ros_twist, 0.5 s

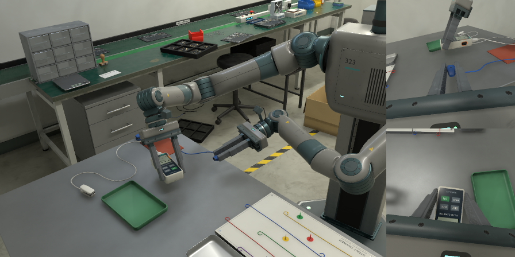R 674 -408 62, 19 47 -86, 93 -37 0, 65. L 500 -343 65, 86 -42 -27, -44 -90 0, 21. Camera 1336 285 782, -65 -58 -50, -64 77 -5

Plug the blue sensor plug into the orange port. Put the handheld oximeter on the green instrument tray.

right_twist: {linear: {x: 0.043, y: 0.127, z: 0.061}, angular: {x: 0.01, y: -0.01, z: -0.41}}
right_gripper: {position: 0.055}
left_twist: {linear: {x: 0.116, y: 0.083, z: 0.070}, angular: {x: 0.07, y: 0.06, z: -0.33}}
left_gripper: {position: 0.000}
